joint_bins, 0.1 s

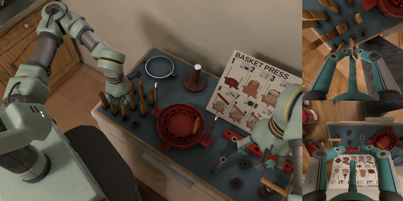R joints 121 46 -97 91 -117 132 102, 487 -284 363, 0 0 -100, 23 97 0, 44, tips 0 -30 146, 26 15 146, -26 15 147. L joints 100 48 -96 137 -118 104 -16, 349 194 172, 1 0 -100, 32 -95 0, 5, tips 0 14 149, 7 -4 147, -8 -4 148. Torso joints 409. Base. Camera 141 -289 990, 31 42 -85, 78 -63 -3

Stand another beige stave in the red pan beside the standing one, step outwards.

128 128 128 128 128 128 128 79 128 128 128 128 128 128 128 128 128 134 116 132 114 134 133 130 0 128 128 128 128 128 128 128 128 128 128 128 128 128
